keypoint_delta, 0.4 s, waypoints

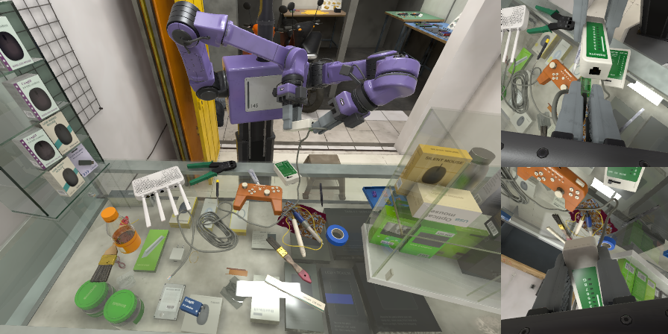R 130 392 629, -2 75 -66, 77 43 47, 31. L 190 350 552, -57 77 30, 80 44 41, 11. Base. Camera 1608, 0 67 74, 100 1 0

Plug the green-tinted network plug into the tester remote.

R500501500521514514475488485 L515487513485494488503503494 B500500500
